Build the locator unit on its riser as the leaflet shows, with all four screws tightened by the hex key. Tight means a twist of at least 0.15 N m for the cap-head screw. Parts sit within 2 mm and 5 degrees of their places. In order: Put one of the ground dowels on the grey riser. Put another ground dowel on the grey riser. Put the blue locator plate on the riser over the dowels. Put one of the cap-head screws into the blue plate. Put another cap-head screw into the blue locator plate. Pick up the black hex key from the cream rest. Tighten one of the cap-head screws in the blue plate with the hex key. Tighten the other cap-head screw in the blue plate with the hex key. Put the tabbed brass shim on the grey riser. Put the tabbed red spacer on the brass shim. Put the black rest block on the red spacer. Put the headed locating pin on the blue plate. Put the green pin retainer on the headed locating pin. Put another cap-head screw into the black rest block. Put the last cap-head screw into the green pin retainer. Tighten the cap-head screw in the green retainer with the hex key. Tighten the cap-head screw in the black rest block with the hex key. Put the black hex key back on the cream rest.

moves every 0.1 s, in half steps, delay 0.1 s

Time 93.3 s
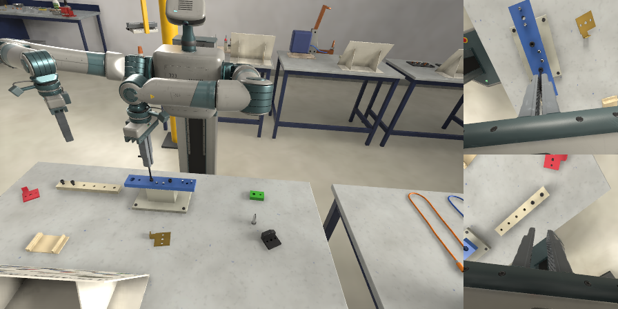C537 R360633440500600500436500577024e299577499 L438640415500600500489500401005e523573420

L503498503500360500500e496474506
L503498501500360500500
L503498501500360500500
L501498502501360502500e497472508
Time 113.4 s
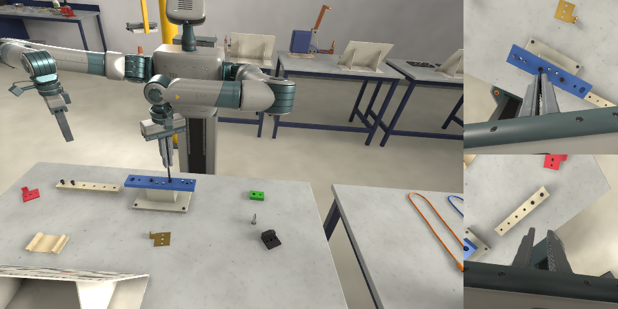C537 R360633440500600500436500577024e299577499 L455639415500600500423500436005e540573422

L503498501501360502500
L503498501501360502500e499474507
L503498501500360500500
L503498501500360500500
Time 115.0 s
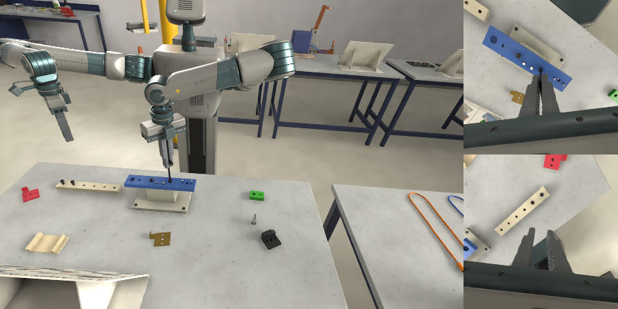C537 R360633440500600500436500577024e299577499 L455639414500600500571500570005e536550429

L503500501500452500500
L503502501
hold
hold
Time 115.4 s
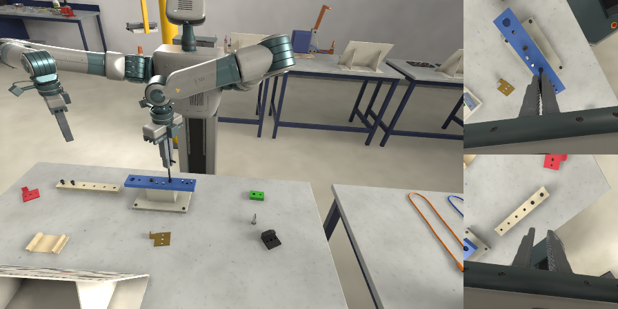C537 R360633440501600500436500577024e299577499 L455639414500600500549500587005e535547431

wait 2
L502500504
L503502503
L503506503
L503510501
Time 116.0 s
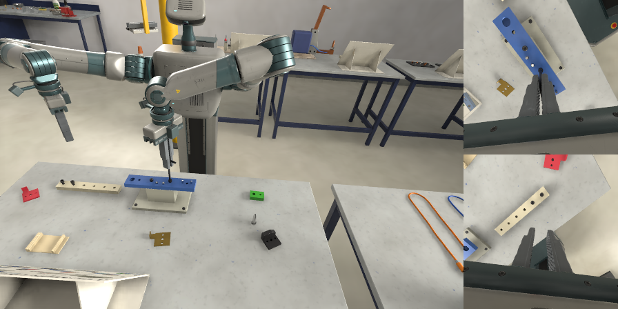C537 R360633440501600500436500577024e299577499 L455640414500600500549500587005e535548430

hold
hold
hold
hold
L502498504498542501500
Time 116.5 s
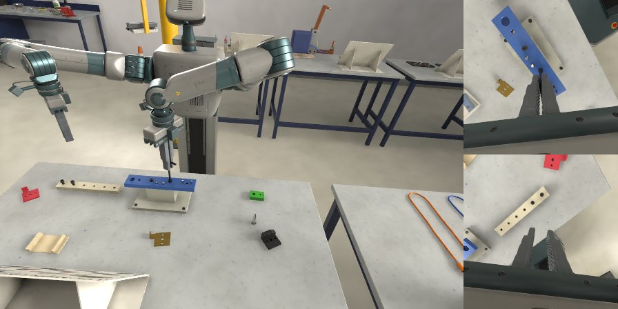C537 R360633440501600500436500577024e299577499 L455641414500600500549500587005e535548430

L503498503498586501500e504524489
L503498501500620500500
L503498501500630500500
L503498501502632499500
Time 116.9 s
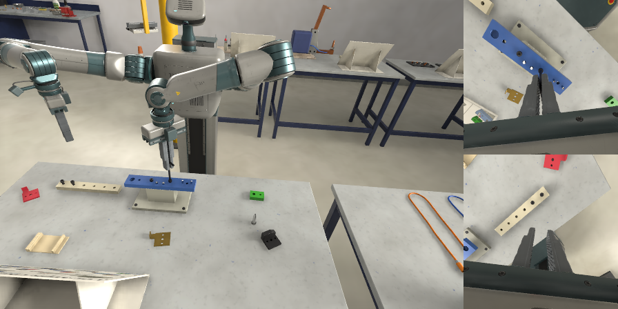C537 R360633440501600500436500577024e299577499 L455641414500600499577500563005e536551429

L501498502500634500500e504538485
L501498502500634500500
L501498502500634500500
L501498502500632500500e503536488
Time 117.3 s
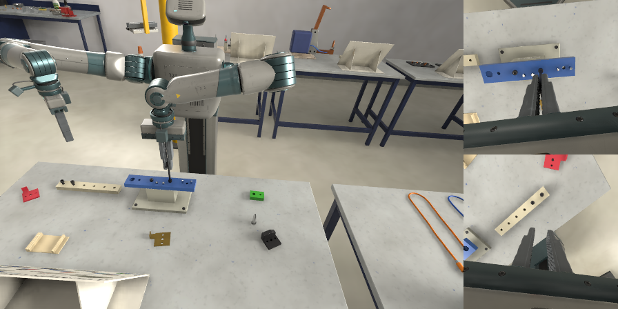C537 R360633440501600500436500577024e299577499 L455641414500600500600500492005e538558426

L501498502500632500500
L502498504500632500500
L502498504500634500500e504534489
L502498504501634502500
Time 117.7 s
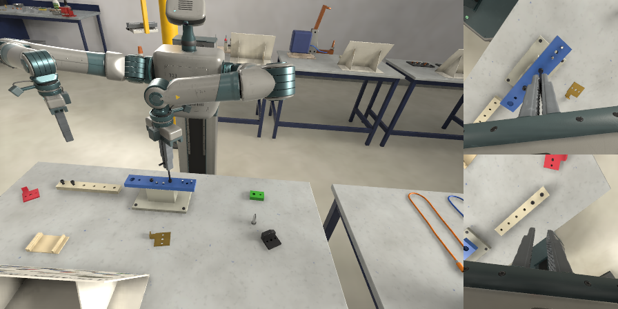C537 R360633440501600500436500577024e299577499 L455641414501600500566500425005e539564424

L502498504501634502500e503528492
L502498504500634500500
L502498504500634500500
L502498504500634500500e501528493
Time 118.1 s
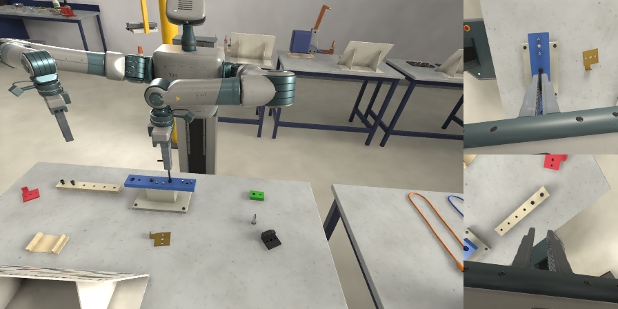C537 R360633440500600500436500577024e299577499 L455641414500600500495500400005e539568423

L502498504500634500500
L502498504501632502500
L503498503501632502500e502526495
L503498503501634502500
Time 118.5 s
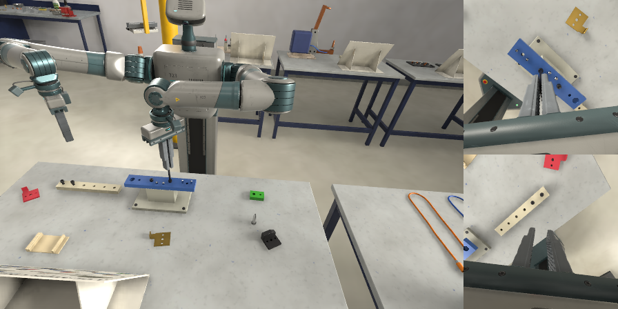C537 R360633440501600500436500577024e299577499 L455641414501600500426500432005e539573422

L503498503500634500500
L503498503500634500500e500524496
L503500503500634500500
L503500503500634500500
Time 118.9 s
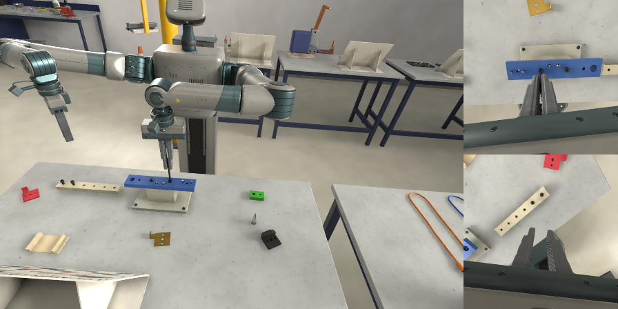C537 R360633440501600500436500577024e299577499 L455641414500600500400500503005e540577421

L503500503500632500500e498520496
L503500503502624499500
L503498501502610499500
L503490501502576499500
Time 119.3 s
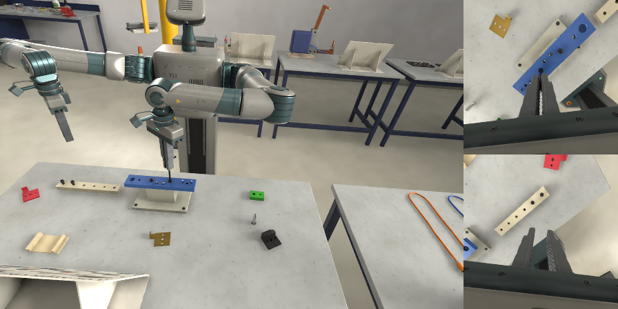C537 R360633440501600500436500577024e299577499 L455641414500600499430500571005e540580421

L503484503500534500500
L502482504500480500500
L502488504500434500500e499480503
L500494504500396500500
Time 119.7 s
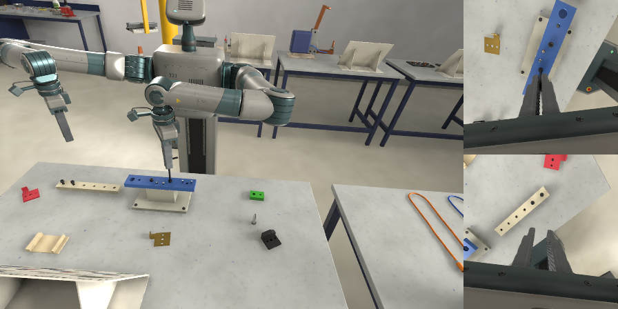C537 R360633440501600500436500577024e299577499 L455640414500600500452500588005e540580421

L501498502500376500500
L501498502498366501500
L501498502500362500500e500478504
L502496504500360500500
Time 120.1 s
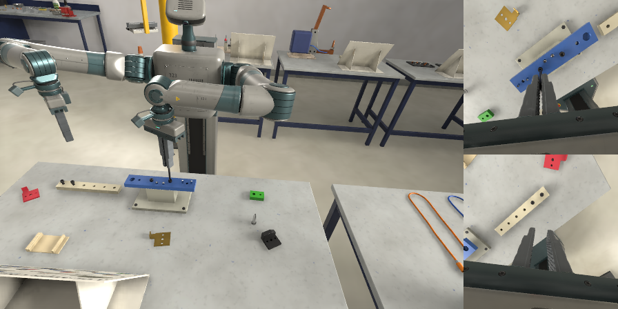C537 R360633440501600500436500577024e299577499 L455639415500600500409500541005e540577421

L502498504500360500500
L501498502500360500500e498474505
L501498502498360501500
L501498502500360500500
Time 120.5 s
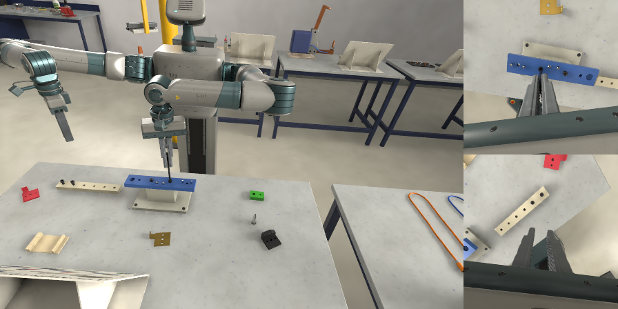C537 R360633440501600500436500577024e299577499 L455639415500600500407500463005e540573422

L501498502500360500500
L503498501500360500500e496474506
L503498501500360500500
L503498501500360500500
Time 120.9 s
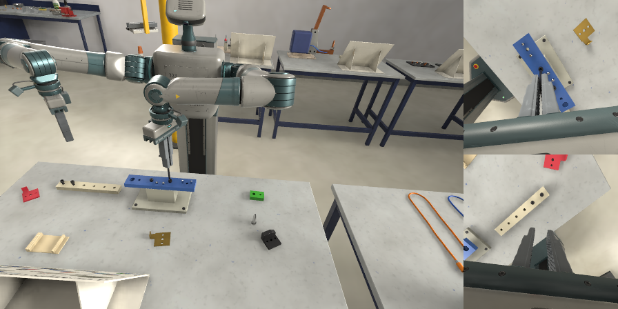C537 R360633440500600500436500577024e299577499 L455639415500600500463500407005e539569423

L501498502500360500500e495470509
L502498499498360501500
L503496501498360501500
L503496501498360501500e494464511
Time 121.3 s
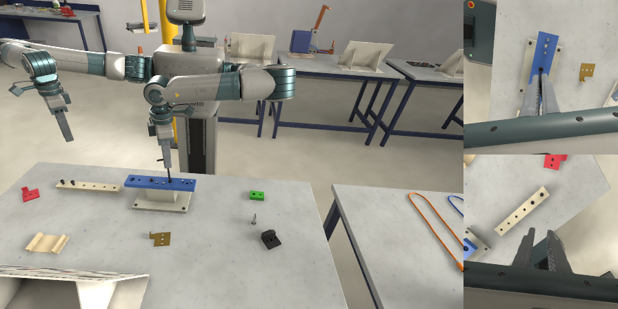C537 R360633440500600500436500577024e299577499 L455639414500600500542500409005e539563425

L505498502501360502500
L503498501501360502500
L503498501501360502500e490464513
L503498501500360500500
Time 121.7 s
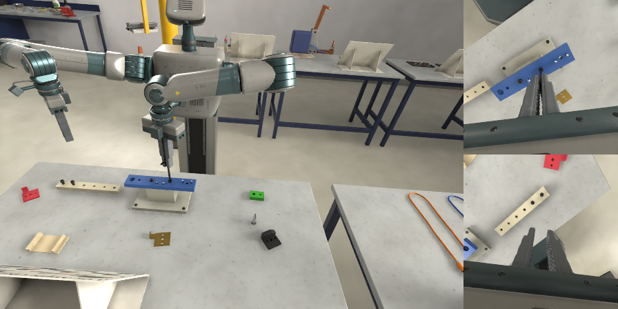C537 R360633440501600500436500577024e299577499 L455639414500600500595500468005e538557427

L503496503500360500500
L503498503500360500500e486460517
L503498503498364501500
L503498501498386501500
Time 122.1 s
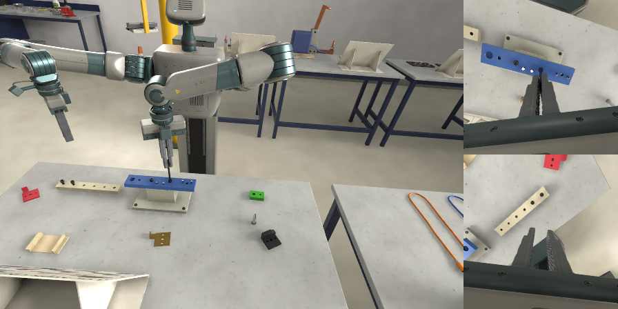C537 R360633440500600500436500577024e299577499 L455639414500600500589499546005e536550429

L503498503498416501500
L503500503501452502500
L503502503
hold
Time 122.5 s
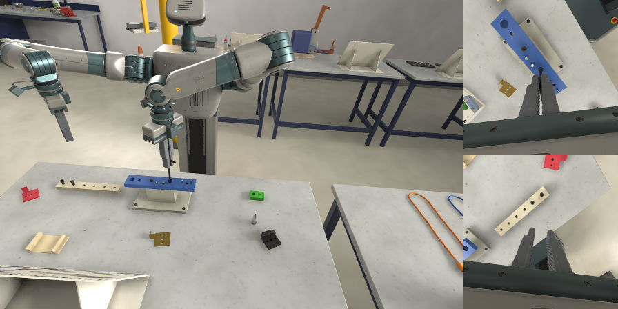C537 R360633440501600500436500577024e299577499 L455639414500600500551500586005e534545432

hold
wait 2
L501500502
L501504502
L501508502
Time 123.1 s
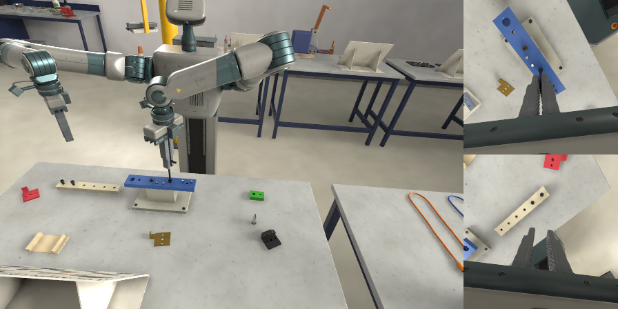C537 R360633440501600500436500577024e299577499 L455640414500600500549500587005e535546432

L501510502
hold
hold
hold
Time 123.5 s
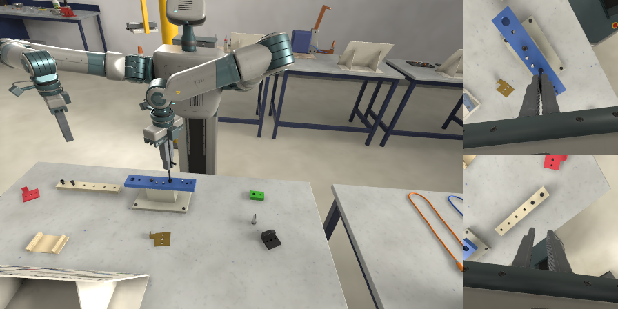C537 R360633440500600500436500577024e299577499 L455642414500600500549500587005e534546431

hold
hold
L503498503500542500500e501512493
L503498503500586500500
L503498501500620500500
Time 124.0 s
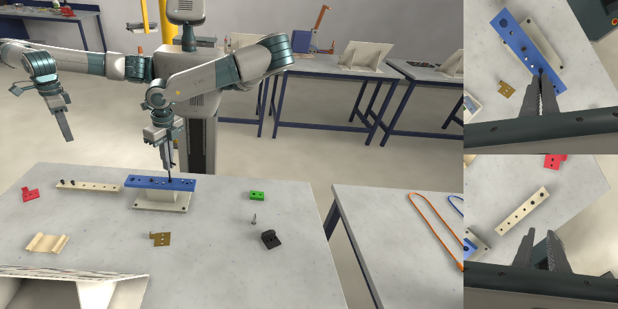C537 R360633440501600500436500577024e299577499 L455642414500600500558500582005e534547431

L503498501500630500500e514544481
L503498501500632500500
L501498502500632500500
L501498502500634500500e506540484
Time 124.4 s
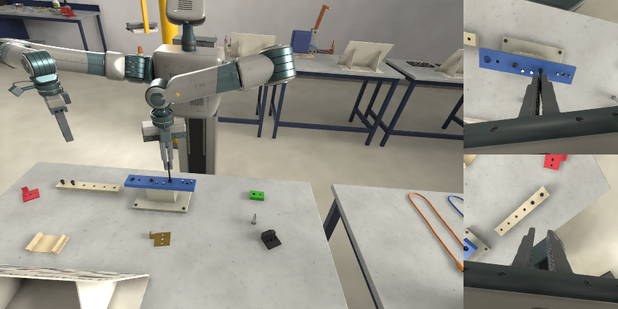C537 R360633440501600500436500577024e299577499 L455642414500600500598500521005e537553428

L501498502500634500500
L501498502500634500500
L501498502500632500500e503536488
L502498504500632500500
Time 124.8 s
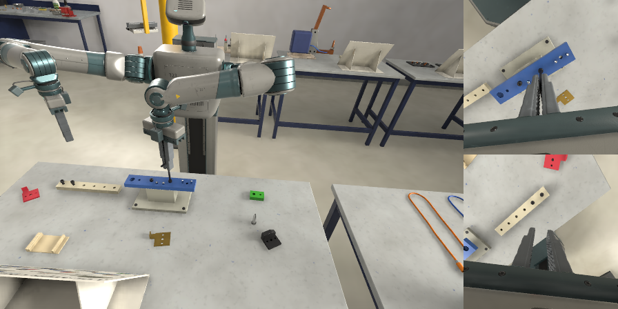C537 R360633440501600500436500577024e299577499 L455642414500600500585500447005e538559426

L502498504500634500500
L502498504500634500500e502532490
L502498504501634502500
L502498504501634502500
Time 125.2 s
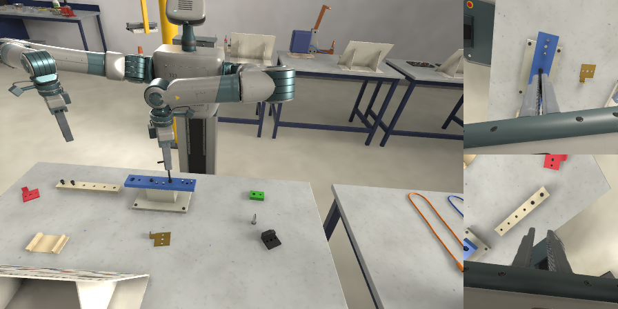C537 R360633440501600500436500577024e299577499 L455642414501600500523500403005e539565424

L502498504500634500500e500532491
L502500504500634500500
L502500504500632500500e499524494
L502500504500632500500
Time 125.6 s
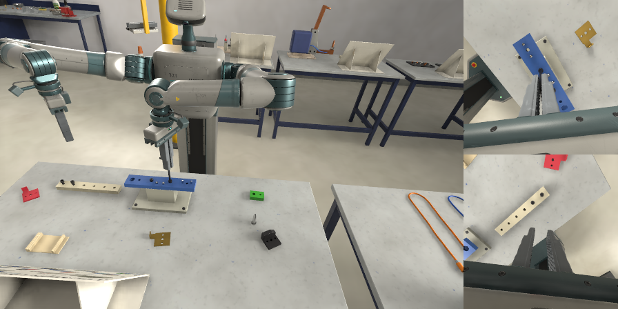C537 R360633440501600500436500577024e299577499 L455642414501600500449500414005e539570423

L502500504501632502500
L503500503501634502500e502526495
L503500503503634501500
L503500503502634499500
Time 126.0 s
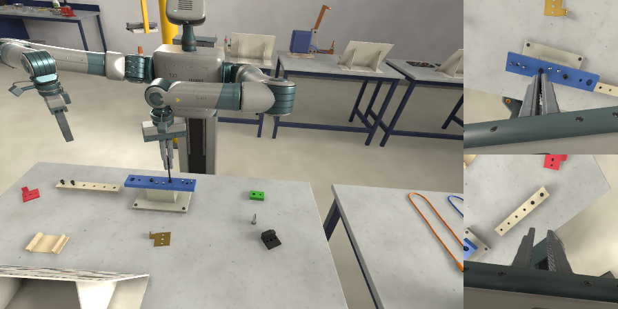C537 R360633440501600500436500577024e299577499 L455642414500600500403500474005e540574422

L503500503500634500500
L503500503500634500500e500524496
L503500503500632500500
L503498503502624499500
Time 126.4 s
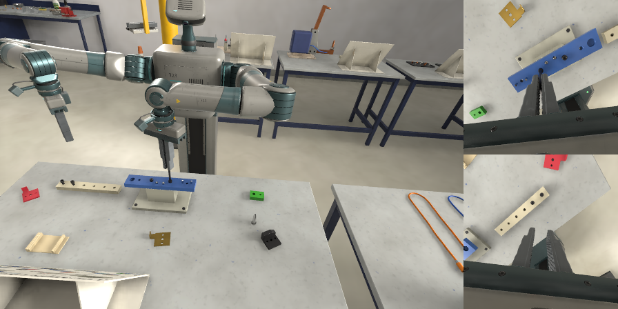C537 R360633440501600500436500577024e299577499 L455642414500600499413500549005e540578421

L503498501502610499500
L503490503502576499500
L503484503500534500500
L502482504500480500500e499482503
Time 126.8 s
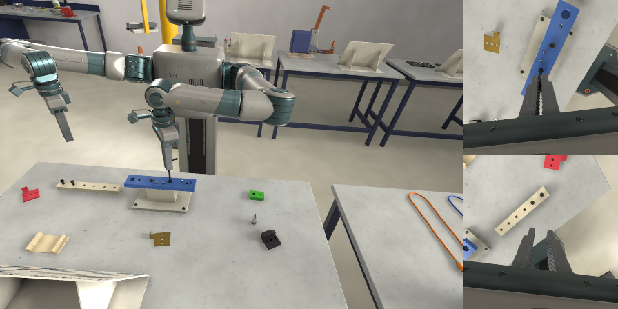C537 R360633440501600500436500577024e299577499 L455641414500600500454500589005e540581421

L502486504500434500500e497478503
L499494503500398500500e497478503
L499498503500376500500
L501498502500366500500
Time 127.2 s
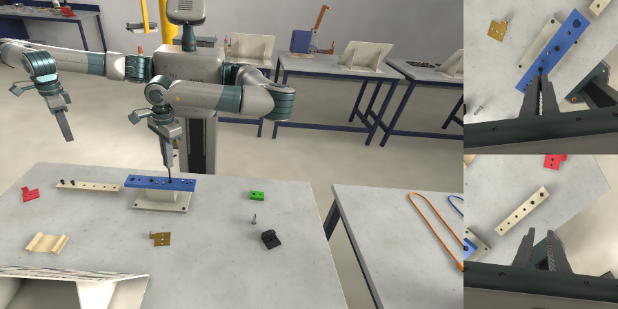C537 R360633440501600500436500577024e299577499 L455640415500600500425500566005e540578421

L501498502498360501500e502480504
L502498504498360501500
L502498504498360501500e498472505
L501498502500360500500
